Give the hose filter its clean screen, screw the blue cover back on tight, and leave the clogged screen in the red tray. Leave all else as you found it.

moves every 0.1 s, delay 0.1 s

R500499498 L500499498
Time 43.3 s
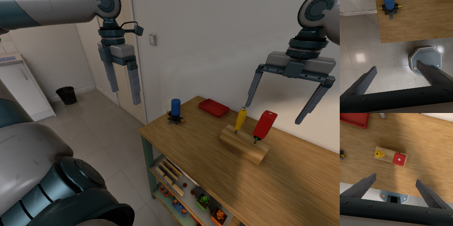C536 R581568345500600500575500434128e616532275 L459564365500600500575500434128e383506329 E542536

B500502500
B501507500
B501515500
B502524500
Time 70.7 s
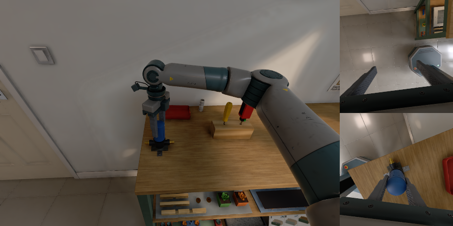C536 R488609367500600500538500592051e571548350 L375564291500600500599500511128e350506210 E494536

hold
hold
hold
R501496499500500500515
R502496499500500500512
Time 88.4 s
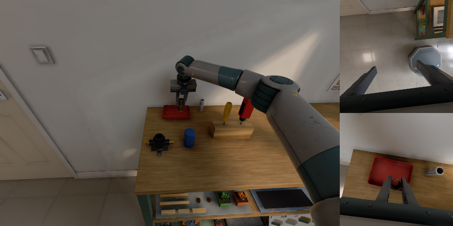C536 R515612429498594534600500507028e580552349 L374564291500600500599500511128e350506210 E494536

R501514499
R501521499
R501524499
R501522499
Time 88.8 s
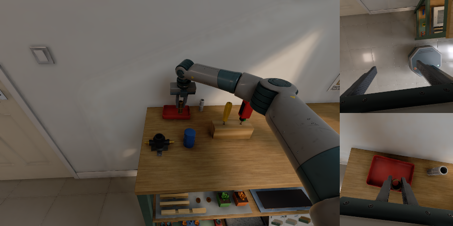C536 R515616429498594534600500507028e580554349 L374564291500600500599500511128e350506210 E494536

R501518499
R501510499
R501504499
hold
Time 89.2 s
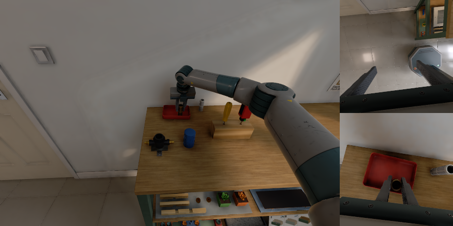C536 R515622429498594534600500507028e580558349 L374564291500600500599500511128e350506210 E494536

hold
hold
R501500499500500500532
hold
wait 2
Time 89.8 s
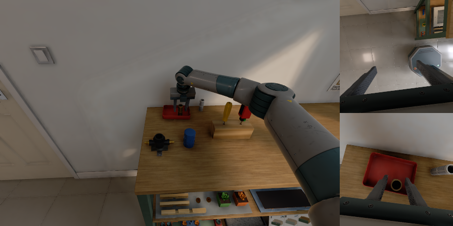C536 R515623429498594534600500507060e580558349 L374564291500600500599500511128e350506210 E494536

R501497499
R501489499
R501479499
R501463499500501500500
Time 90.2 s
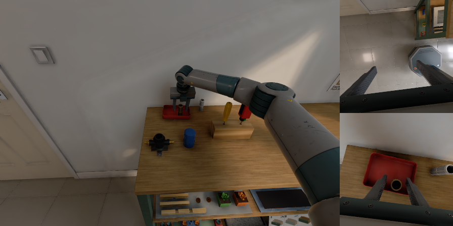C536 R515620429498594534600500507060e580557349 L374564291500600500599500511128e350506210 E494536

R503452500500502500500
R515450506500503500500
R530457512500504500500
R546472519500505500500
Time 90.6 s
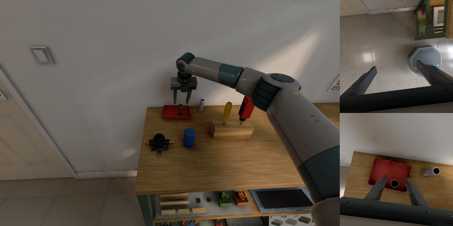C536 R519605431499594534600500504060e581549348 L375564291500600500599500511128e350506210 E494536

R555486524500505500500
R560496527500505500500
R561499527500505500500
R558501526501505500500
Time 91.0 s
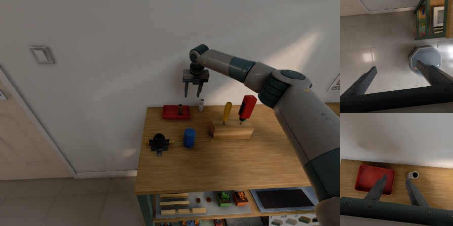C536 R535602439500594533600500499060e584547347 L374564291500600500599500511128e350506210 E494536

R554504523501505499500
R540511517501504499500
R525516509
R511514503500502500500
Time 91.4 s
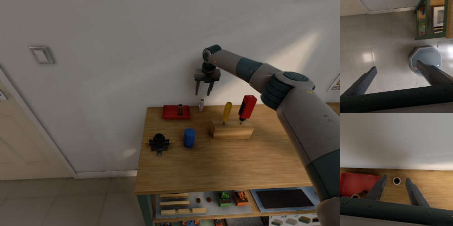C536 R551604446502594534600500494060e586549347 L374564291500600500599500511128e350506210 E494536

hold
hold
R500499499501500500500
hold
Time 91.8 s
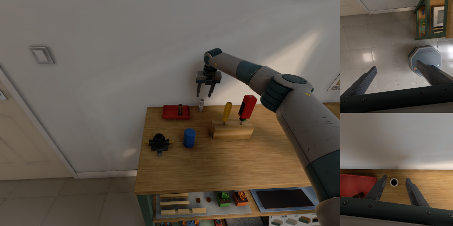C536 R552607447503594534600500492060e587551347 L374564291500600500599500511128e350506210 E494536

hold
hold
R499508499
R497518500
R497530500
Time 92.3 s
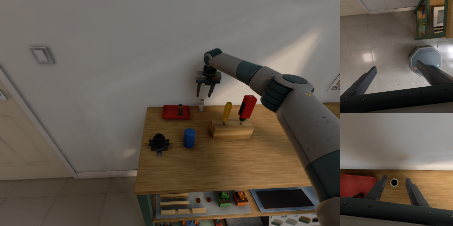C536 R552608447503594534600500492060e587552347 L374564291500600500599500511128e350506210 E494536

R499536500
R501536499
R501530499
R501519499
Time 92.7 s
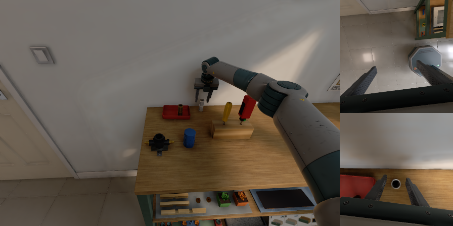C536 R551620447503594534600500493060e587558347 L374564291500600500599500511128e350506210 E494536

hold
hold
hold
hold
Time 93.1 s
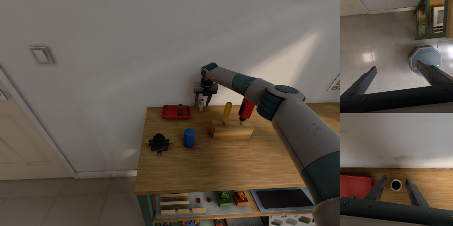C536 R551623447503594534600500493060e587559347 L374564291500600500599500511128e350506210 E494536

R501499499500500500463
hold
hold
hold
hold
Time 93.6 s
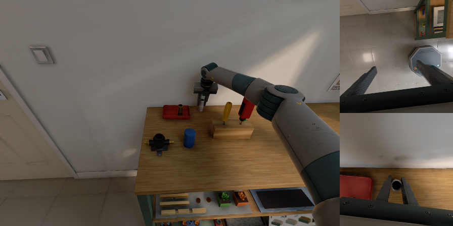C536 R551623447503594534600500493029e587559347 L374564291500600500599500511128e350506210 E494536

R501499498500500500493
R501493498500500500504
R501484499
R501470499500499500500
R500455499
R498444496500499500500
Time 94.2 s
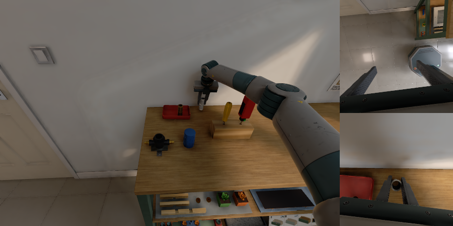C536 R551618447503594534600500493029e586555347 L374564291500600500599500511128e350506210 E494536

R494438491500499500500
R486446480500498500500
R475461467
R466478456499497500500
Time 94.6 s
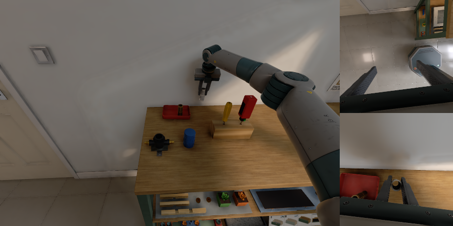C536 R549601445502594534600500494029e587547347 L374564291500600500599500511128e350506210 E494536

R460490450
R458497447499497500500
R457499446
R458500446499498501500
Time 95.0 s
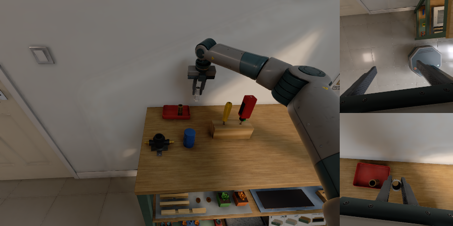C536 R537595430502594535600499497029e592544345 L374564291500600500599500511128e350506210 E494536

R457500446499498501500e498495500
R457501446499497501500e494493501
R456501446e488493503
R457500446499497500500
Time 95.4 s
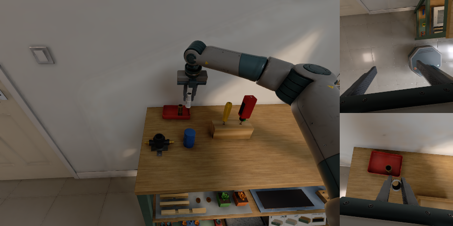C536 R522595413501594535600499499029e593542344 L374564291500600500599500511128e350506210 E494536

R457499447
R457499447499498501500
R457500447499498501500
R457500447499498501500
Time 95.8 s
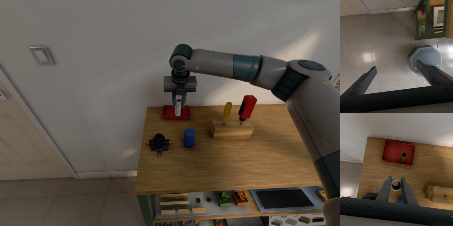C536 R508595396500594535600499502029e589540345 L374564291500600500599500511128e350506210 E494536

R457500447499497500500
R461505451
R466514457499498500500
R476522469500498501500
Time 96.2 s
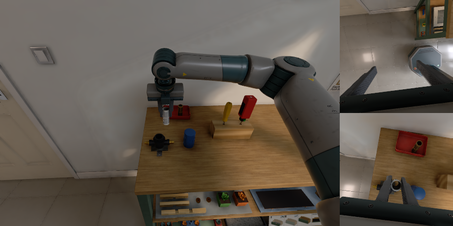C536 R492596377499594534600499505029e577538348 L375564291500600500599500511128e350506210 E494536

R487526481
R496522492
R500513497
hold
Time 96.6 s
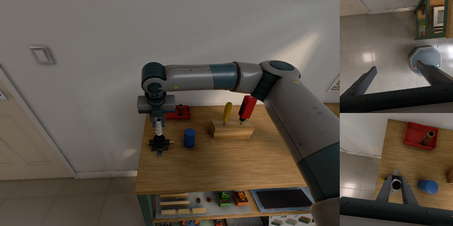C536 R488603371498594534600500506029e574542349 L375564291500600500599500511128e350506210 E494536

hold
hold
hold
R501501500
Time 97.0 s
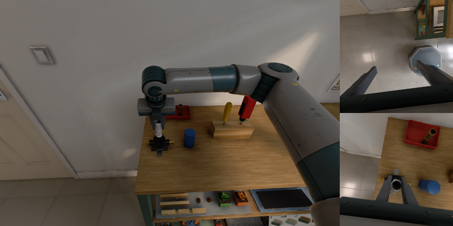C536 R487605370498594534600500506029e574543349 L375564291500600500599500511128e350506210 E494536

R501504500
R501507500
R501510500
R501512500
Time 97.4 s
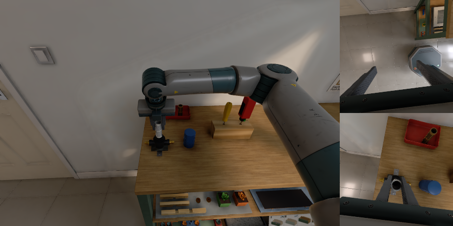C536 R487607371498594534600500506029e574544349 L375564291500600500599500511128e350506210 E494536

R501514499
R501514499
R501512499
R501507499
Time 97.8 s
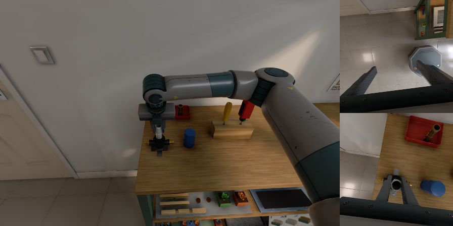C536 R487611371498594534600500506029e574546349 L375564291500600500599500511128e350506210 E494536

R501503499
hold
hold
R501501499499500500540
R501501499499500500540
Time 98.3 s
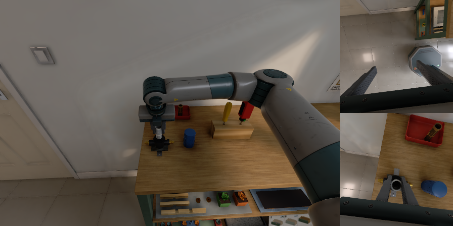C536 R487613371498594534600500506029e574548350 L375564291500600500599500511128e350506210 E494536

R501500499500500500537
hold
hold
hold
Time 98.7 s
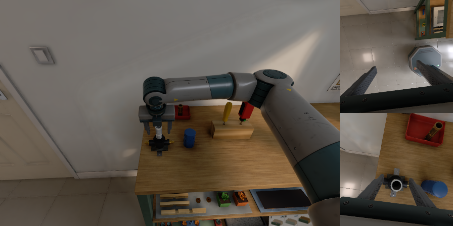C536 R487613371498594534600500506080e574548349 L375564291500600500599500511128e350506210 E494536

R501493499500499499500
R501483499500497499500
R502468499500493498500
R504454500499490497500
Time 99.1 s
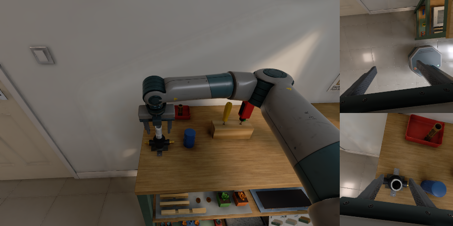C536 R487610370498594534600499508080e574545349 L375564291500600500599500511128e350506210 E494536

R512454499497486495500
R523467499494483494500
R534485498491480493500
R540498499490479494500
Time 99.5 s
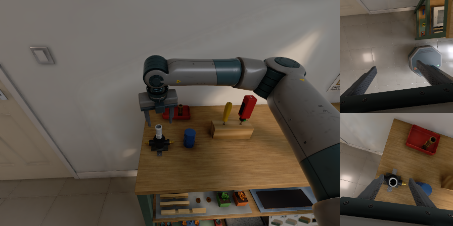C536 R492597371498595530597494525080e579538347 L375564291500600500599500511128e350506210 E494536

R543503499489478494500
R543506498489478495500
R543506497488478495500
R543506497488479496500
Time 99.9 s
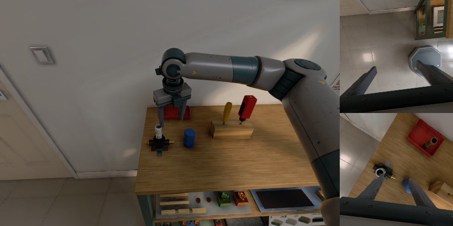C536 R503598371498598519588493546080e588540345 L375564291500600500599500511128e350506210 E494536

R542506498489479497500
R540509499489479497500
R534513499491481498500
R523518499494485499500
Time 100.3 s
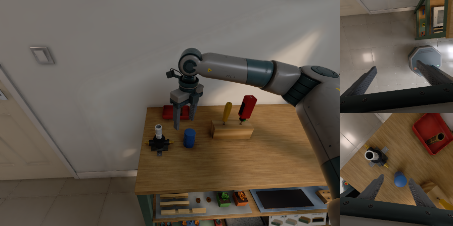C536 R517600370499600506574497567080e599544343 L374564291500600500599500511128e350506210 E494536

R513517499497490499500e507508498
hold
hold
hold
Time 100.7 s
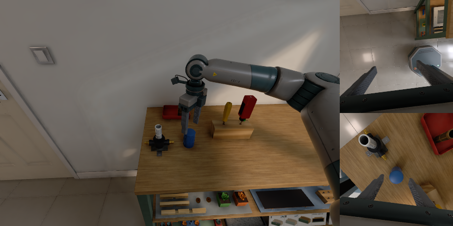C536 R523606370500600500564500577080e602547341 L374564291500600500599500511128e350506210 E494536

hold
R501510499
R501520499
R502533498
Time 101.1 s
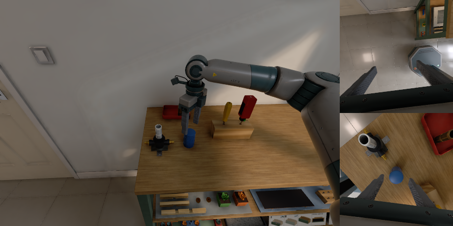C536 R523606370500600500564500577080e602547342 L374564291500600500599500511128e350506210 E494536

R502538499
R501538499
R501532499
R501520499
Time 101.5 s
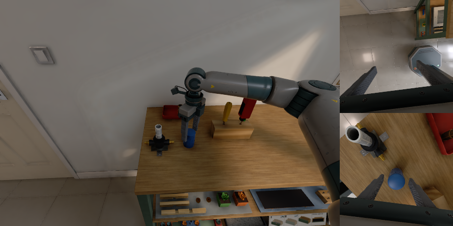C536 R523618370501600500564500577080e603554342 L374564291500600500599500511128e350506210 E494536

hold
R501502499
hold
hold
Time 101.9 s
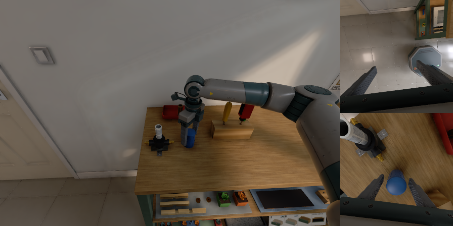C536 R523623370500600500564500577080e603557342 L374564291500600500599500511128e350506210 E494536

R501499499500500501460
R501499499500500500460
R501499499500500500460
R501499499500500500460
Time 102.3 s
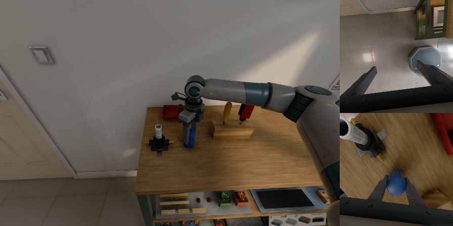C536 R523623370500600500564500577050e603557342 L374564291500600500599500511128e350506210 E494536

R501499500500500500490
R501499500500500500490
R501494499500500500490
R501484499
R500469499
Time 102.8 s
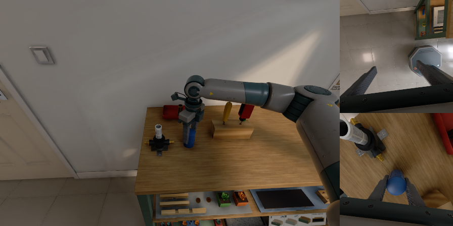C536 R523623370500600500564500577050e603556342 L374564291500600500599500511128e350506210 E494536

R501454499
R500442499
R501434499e496464498
R495433499500498500500e490461499
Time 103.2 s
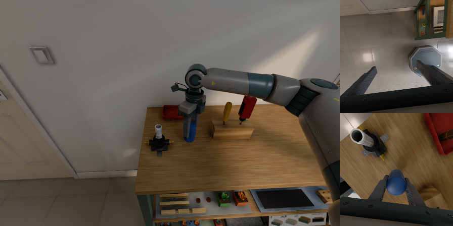C536 R523611370500600500564500577050e603550342 L374564291500600500599500511128e350506210 E494536

R486435498500497500500
R471445497500493500500
R456460495500490500500
R443476495500488500500
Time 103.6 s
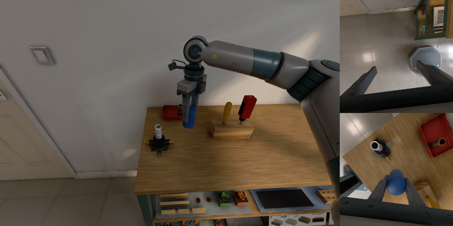C536 R517588370500600500560500580050e594536343 L374564291500600500599500511128e350506210 E494536

R436489494500486500500
R436499494500486500500
R443508494500485501500e447502510
R457518495501487501500
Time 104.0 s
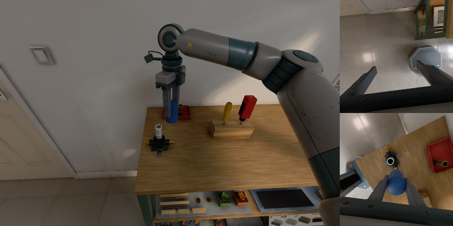C536 R497584368501600499547500588050e574534347 L374564291500600500599500511128e350506210 E494536

R476528497501490501500
R491536498
R499539499500497501500
R501538499
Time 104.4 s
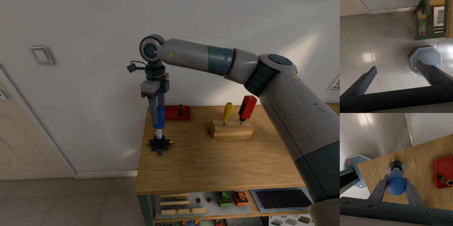C536 R488594367500600500537500593050e570540349 L375564291500600500599500511128e350506210 E494536

R501534499
R501526499
R501514499
hold
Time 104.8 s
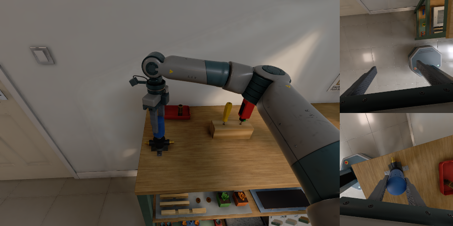C536 R488604367500600500536500593050e570546349 L375564291500600500599500511128e350506210 E494536

hold
hold
R501501499
R501503500
R501505500
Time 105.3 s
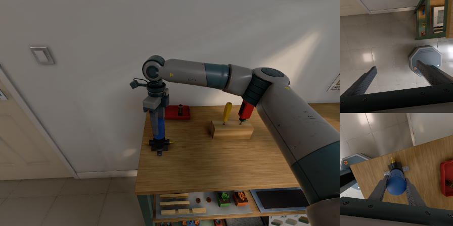C536 R488606367500600500536500593050e571547350 L375564291500600500599500511128e350506210 E494536

R501506499
R501507499
R501507499500502500500
R501506499500508500500
